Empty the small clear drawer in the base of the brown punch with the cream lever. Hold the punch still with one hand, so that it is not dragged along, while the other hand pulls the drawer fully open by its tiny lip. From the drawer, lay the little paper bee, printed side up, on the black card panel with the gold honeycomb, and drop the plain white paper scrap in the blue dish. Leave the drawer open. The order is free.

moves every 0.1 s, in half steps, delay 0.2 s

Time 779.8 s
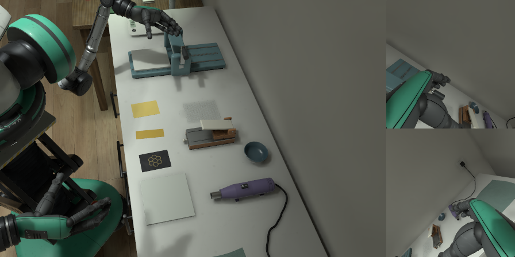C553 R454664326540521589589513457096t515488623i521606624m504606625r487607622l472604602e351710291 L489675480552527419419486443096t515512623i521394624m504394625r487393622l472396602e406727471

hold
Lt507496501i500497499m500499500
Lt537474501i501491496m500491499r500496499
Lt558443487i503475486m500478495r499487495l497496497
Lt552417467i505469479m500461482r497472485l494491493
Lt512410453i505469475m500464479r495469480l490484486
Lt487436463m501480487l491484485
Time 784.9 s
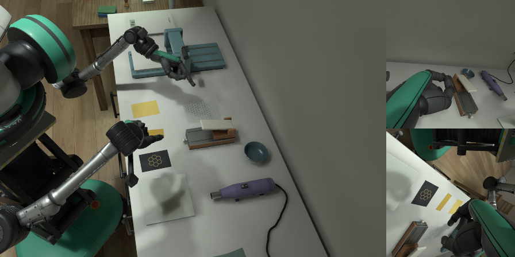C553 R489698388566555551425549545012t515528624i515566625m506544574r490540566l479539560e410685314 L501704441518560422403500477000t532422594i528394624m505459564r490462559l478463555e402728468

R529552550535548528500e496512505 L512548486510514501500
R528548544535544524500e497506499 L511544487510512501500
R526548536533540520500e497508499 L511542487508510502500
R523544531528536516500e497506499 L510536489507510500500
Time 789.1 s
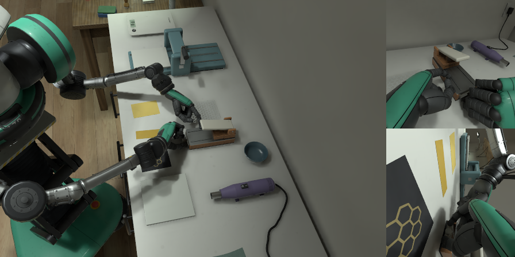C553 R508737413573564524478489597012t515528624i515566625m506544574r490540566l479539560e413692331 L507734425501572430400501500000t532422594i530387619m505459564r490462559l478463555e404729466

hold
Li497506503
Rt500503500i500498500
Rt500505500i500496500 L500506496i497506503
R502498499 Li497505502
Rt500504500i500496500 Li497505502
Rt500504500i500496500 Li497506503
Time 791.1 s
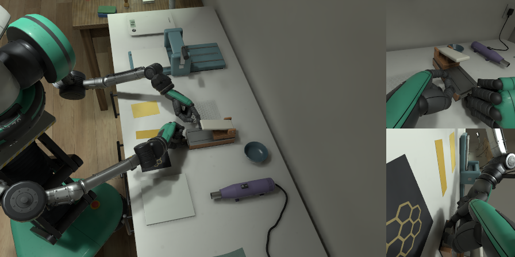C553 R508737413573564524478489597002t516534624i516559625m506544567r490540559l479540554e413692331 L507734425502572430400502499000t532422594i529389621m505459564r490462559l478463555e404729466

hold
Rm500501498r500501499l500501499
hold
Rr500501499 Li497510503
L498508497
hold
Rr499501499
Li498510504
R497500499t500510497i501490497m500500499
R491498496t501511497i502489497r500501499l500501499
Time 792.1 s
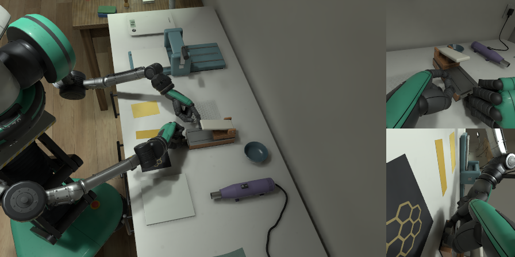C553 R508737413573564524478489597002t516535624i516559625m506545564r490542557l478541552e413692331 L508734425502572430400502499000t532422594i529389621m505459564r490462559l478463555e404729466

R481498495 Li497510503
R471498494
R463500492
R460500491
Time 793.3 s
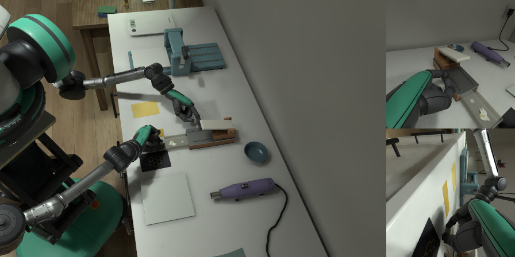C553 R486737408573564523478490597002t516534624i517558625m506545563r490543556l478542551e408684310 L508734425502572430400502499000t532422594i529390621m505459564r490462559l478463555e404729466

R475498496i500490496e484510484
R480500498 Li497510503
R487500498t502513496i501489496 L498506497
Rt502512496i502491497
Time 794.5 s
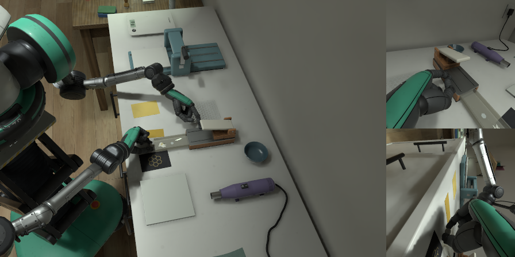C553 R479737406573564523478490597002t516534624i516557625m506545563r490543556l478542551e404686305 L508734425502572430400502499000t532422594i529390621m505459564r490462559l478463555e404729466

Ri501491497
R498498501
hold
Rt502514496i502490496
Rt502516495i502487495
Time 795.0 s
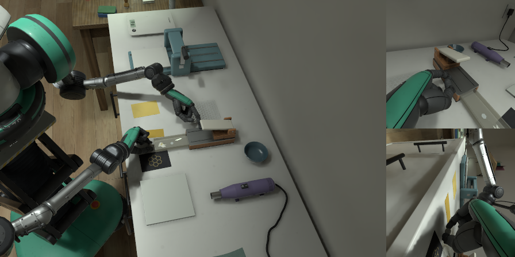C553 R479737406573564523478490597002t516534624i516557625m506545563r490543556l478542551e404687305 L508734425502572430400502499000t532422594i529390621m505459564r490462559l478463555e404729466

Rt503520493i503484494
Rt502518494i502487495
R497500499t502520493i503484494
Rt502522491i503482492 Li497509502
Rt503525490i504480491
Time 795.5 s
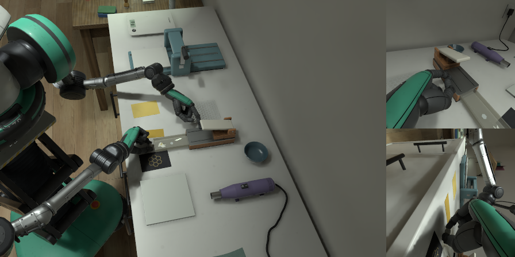C553 R479737406573564523478490597002t516534624i516557625m506545563r490543556l478542551e403687305 L508734425502572430400502499000t532422594i529390621m505459564r490462559l478463555e404729466

Rt503526489i503479490
hold
Li496510503
R496500500
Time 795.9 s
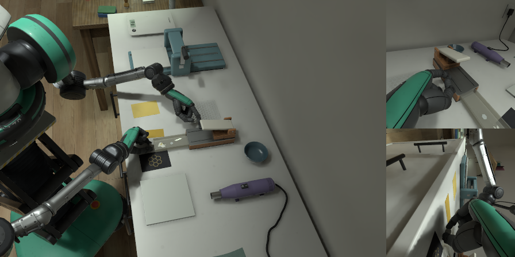C553 R479737406573564523478490597001t516535624i517556625m506545563r490543556l478542551e403687305 L508734425502572430400502499000t532422594i529390621m505459564r490462559l478463555e404729466

R493500500
hold
L495506496i496510503
hold
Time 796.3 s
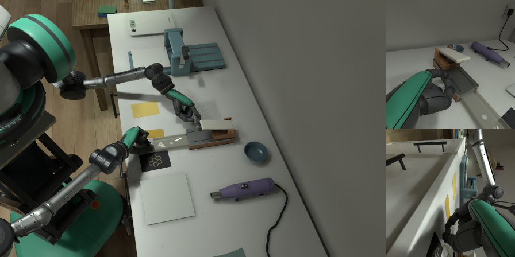C553 R479737406573564523478490597000t516536624i519556625m506545563r490543556l478542551e403687305 L508734425502572430400502499000t532422594i529391621m505459564r490462559l478463555e404729466

Rt504524490i501479490
Rt503519493i500482492
R497500499t501507498i500494498
R500498500t501500500i503500500
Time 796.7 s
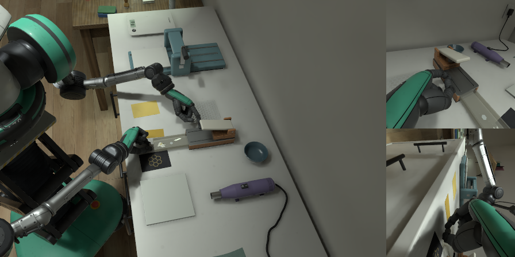C553 R478737406573564523478490597000t516536624i517556625m506545563r490543556l478542551e403687305 L508734425502572430400502499000t532422594i528391621m505459564r490462559l478463555e404729466

Rt501499500i503501500 Li497510504
Rt501499500i502502500
Rt501499499i501503500 Li498509503
Rt500495499i500506500m500500502r500499501l500499501 L498508497
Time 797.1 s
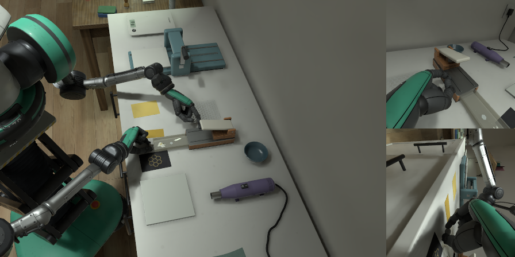C553 R478737407573564524478490597004t516533625i519557625m506545563r490543556l478542551e403687305 L508734425502572430400502499000t532422594i528391622m505459564r490462559l478463555e404729466

Rt500493499i498507500m500499505r500497503l500500503 Li498508503
Rt499494500i497506500m500500506r500498506l500499504
R499498498t499497501i497504501m500500506l501498506 L498506497i498508502
R493486495m500500506r500500503 L497494502i497509502
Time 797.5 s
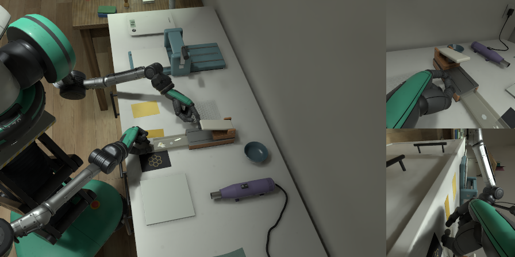C553 R478737407573564523478490597012t516527624i518564625m506544566r490541558l478542553e403687305 L508734425502572430400502499000t532422594i529391622m505459564r490462559l478463555e404729466

R482472492i498501500m500499505r500500502l500499502 L495480512
R472456491t500501500r500500502l500500502e485490474 L489468532i498505501
R467448491r500500502 L483466550i501496499
R468452493r500500502 L481474551i503492498
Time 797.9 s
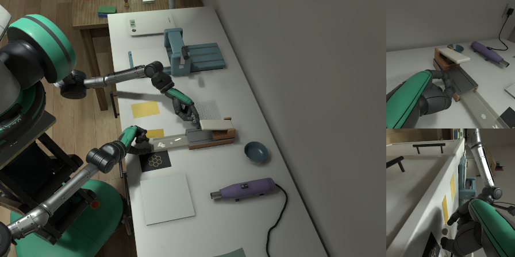C553 R476733405573564523478490597015t515526625i516567625m506544573r490540563l478540557e401687301 L507731427500572430400500500000t532422594i526399624m505459564r490462559l478463555e404728468

R476462495r500500502 L486482539i503492498
R488480495r500500502l501499501 L493490520
Li500498499
Li500499499
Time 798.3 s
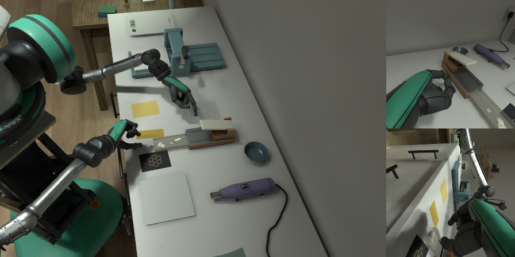C553 R470723404573564523478490597014t515526625i515567625m506543574r490540565l478540559e398686297 L503726436500572431400500500000t532422594i529392622m505459564r490462559l478463555e403727471

L500500500
hold
hold
R498498501
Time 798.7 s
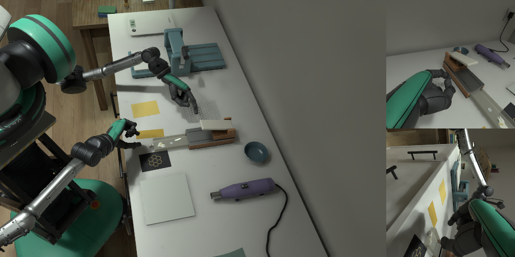C553 R470723404573564523478490597014t515526625i515567625m506543574r490540566l479539560e398685297 L503726437500572431400500500000t532422594i529390621m505459564r490462559l478463555e403727472

R497498502
hold
hold
hold
R500496500e493512504 L500494500
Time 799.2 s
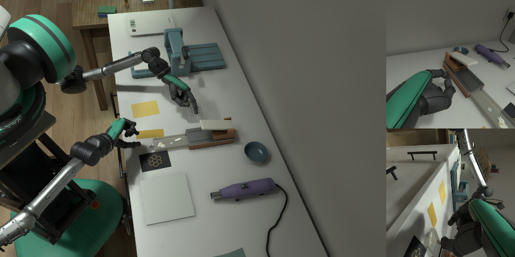C553 R469723404573564523478490597014t515526625i515567625m506543574r490540566l479539560e398686297 L503726437500572431400500500000t532422594i529390621m505459564r490462559l478463555e403727472

R500482500e475542517 L500482500e499480505
R500466500e460550530 L500464500499500498500e497462511
R498452501499500498500e458534536 L498450501e497450515
R498444501e465516539 L498444501e500448516
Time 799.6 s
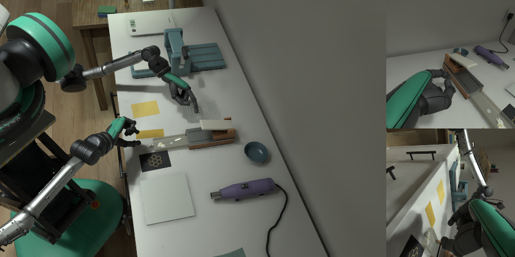C553 R470719404573564524478489597014t515526625i515567625m506543574r490540566l479539560e393692301 L504722436500572430400500500000t532422594i529390621m505459564r490462559l478463555e403723473

R500450500e471502533 L498450501e500452512
R502458499e477490528 L500458500e500454507
R502460499e480486526 L502460499e500454507
R500462500e480484526 L500460500e498454508
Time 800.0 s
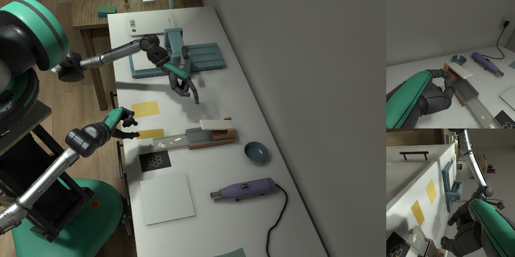C553 R470708404574564523478490597014t515526625i515567625m506543574r490540566l479539560e387693308 L503711437500572430400501500000t532422594i529390621m505459564r490462559l478463555e403712475

R498466501e479484528 L500464500e497454506
R500474500e478486529 L500474500e494456506
R500490500501500502500e482502525
Re492508514 L500500500501500502500
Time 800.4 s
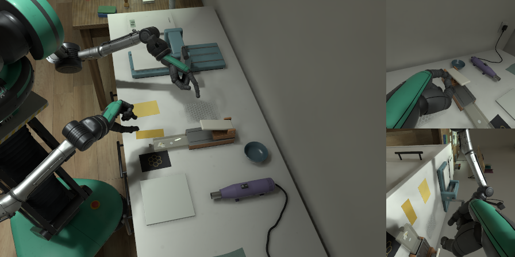C553 R470701404574564523478490597014t515526625i515567625m506543574r490540566l479539560e383690313 L503704437500572430400500500000t532422594i529390621m505459564r490462559l478463555e402703477

hold
hold
hold
hold
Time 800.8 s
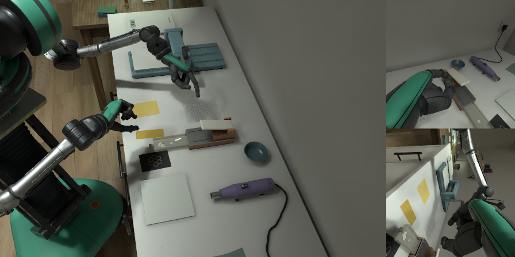C553 R470701404573564524478489597014t515526625i515567625m506543574r490540566l479539560e382691315 L504704437499572431400500500000t532422594i529390621m505459564r490462559l478463555e402702477

Lt500506508i498500501m500500501
Lt497526523i493501502m500500504r500500501
Lt490564532i489503502m501500506r500499504l500500501
Lt487576523i490505502m501498509r500500503l501500502
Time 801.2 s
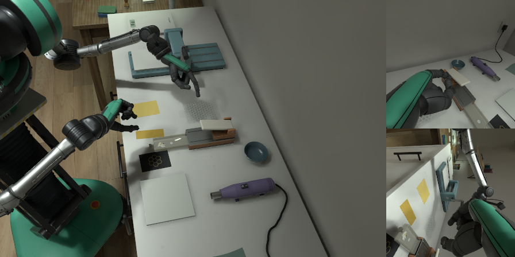C553 R470701404573564524478489597014t515526625i515567625m506543574r490540566l479539560e382691315 L503704437500572431400500500000t532429603i527390622m505459565r490462559l478463555e402702477

Lt487557509i493504501r500498505l501499504
Lt490537496m500498504r500499504
Lm500498502
Lm500499501
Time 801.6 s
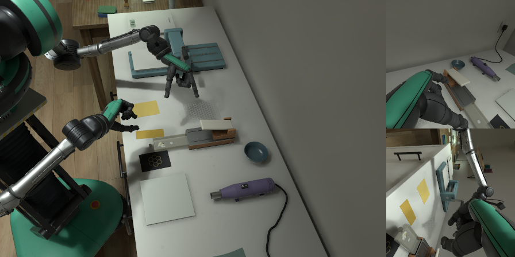C553 R470701404573564524478489597014t515526625i515567625m506543574r490540566l479539560e382691315 L503704437500572430400500500061t518502626i516394624m506458573r490460564l479462558e402702477

Lr500499501l500499501
R497496490500498500500 L499500498t500492501i500511502
R490492476500496500500 L499502494502500503500t500489501i499517502
R483486455500494500500 L497504488504502507500t500488501i500516501
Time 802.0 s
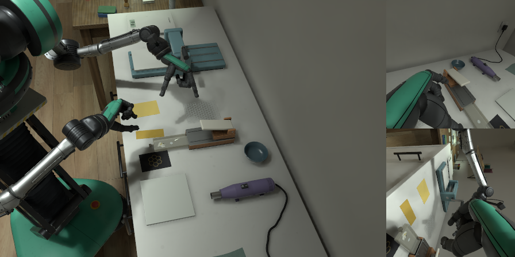C553 R469701403573564524477489597014t515526625i515567625m506543574r490540566l479539560e381690314 L503704437500572430400500500068t515510624i515397624m506457574r490460566l478461559e402702477

R474480432498492501500 L496504481506502510500t500489500i500511500
R468478417498488501500 L493506476508502514500t500489500i500511500
R466476411501488502500 L492506475508502514500t500489500i500512500
R466476411501488502500 L492508470507504517500t500489500i500511500
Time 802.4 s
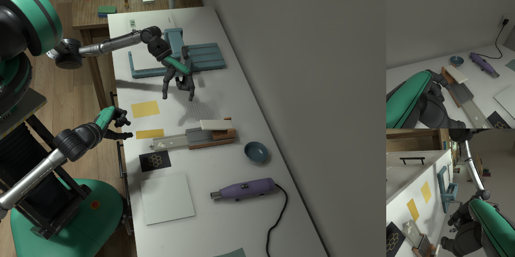C553 R464697390571564528472490595014t515526625i515567625m506543574r490540566l479539560e375688305 L502705433493574434400492501044t515495625i515415626m506457574r490459566l478461560e405701479

R466478411500486500500 L490508467509504516500t500490500i500512500
R466480411500486500500 L489510465509502516500t500490500i500512500
R466480411498488501500 L489510465509502516500t500491500i500513500
R466480411498488501500 L489510465509504516500t500490500i500506500
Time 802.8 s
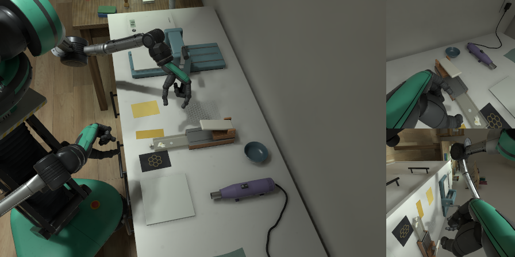C553 R457692372568564535463489592014t515526625i515567625m506543574r490540566l479539560e365683295 L500708426483577438402481503024t515482625i515430626m506457574r490459566l478461560e410700480

R466482411500488500500 L489512465509504516500t500489500i500506500
R468484414501488502500 L490514467511502515500t500489500i500504500
R471486422501488502500 L490516467511502515500t501492498i502512497m500500499r500500499l501500499
R475488434500490500500 L491518468511502515500t500499500i500502500m499500500r500501500l501500500
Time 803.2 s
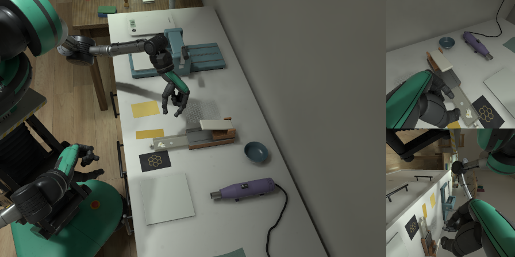C553 R450689353565564540455489589014t515526625i515567625m506543574r490540566l479539560e355679289 L497711419473578444405469503007t515470625i515439626m506457574r490459566l478461560e416699480

R479492445500492500500 L491520468511504515500t500497499i500503499m499500500
R485494458498494501500 L493522472511504515500t501486496i502510496m500500498r500500498l500500499
R489496469498496501500 L494526474511502515500t500498500i500497500m501500500r500499500l500500501
R494496482 L496528477511502515500l500500501
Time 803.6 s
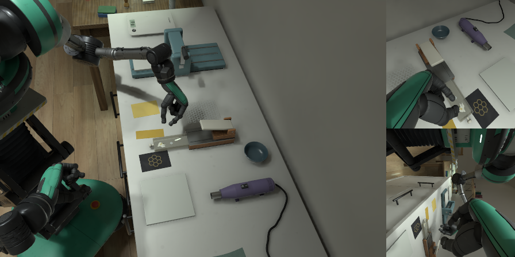C553 R445687341563564544450490586014t515526625i515567625m506543574r490540566l479539560e351676286 L495715413463579452409459503000t516464623i517446624m506457574r490460566l479461559e423698479

R498498492 L499526482511502515500r500500501l500500501
L501526486511502515500i499497501
L500526488513502514500
L502524492512502512500
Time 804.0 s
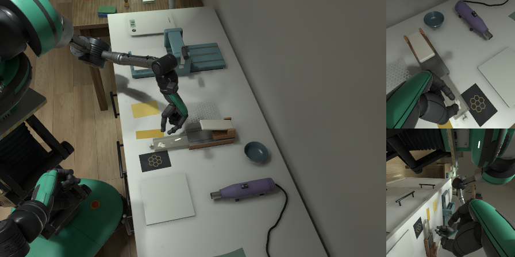C553 R444686339562564545449490586014t515526625i515567625m506543574r490540566l479539560e350675286 L494721409453578459414449500001t515465624i516441625m507456574r490460566l479461560e429697476

L503522494509502511500
L502520496508502509500
L502516499510502508500
L503514501509502507500
